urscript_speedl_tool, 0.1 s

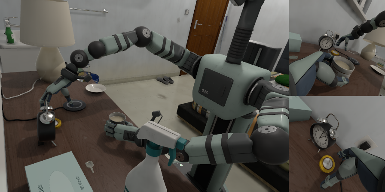R -274 408 639, 7 99 -8, -81 1 -59, 81, tips 13 -11 103, 18 89 104, 3 89 105, -11 90 102. L -44 428 606, -37 28 88, 93 8 36, 55, tips 12 -7 105, 17 -74 105, 3 -73 105, -10 -72 102. Camera 1281, 6 44 89, 99 -14 0

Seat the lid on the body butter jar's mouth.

speedl(in_tool([0.030, 0.067, 0.009, -0.02, 0.04, 0.57]), a=5) # right
rq_move(0) # right
set_thumb([0.000, 0.000, 0.000]) # right
set_index([0.000, 0.000, 0.000]) # right
set_middle([0.000, 0.000, 0.000]) # right
set_ring([0.000, 0.000, 0.000]) # right
speedl(in_tool([-0.002, -0.003, -0.004, 0.00, 0.00, 0.00]), a=5) # left
rq_move(129) # left
set_thumb([0.000, 0.000, 0.000]) # left
set_index([0.000, 0.000, 0.000]) # left
set_middle([0.000, 0.000, 0.000]) # left
set_ring([0.000, 0.000, 0.000]) # left
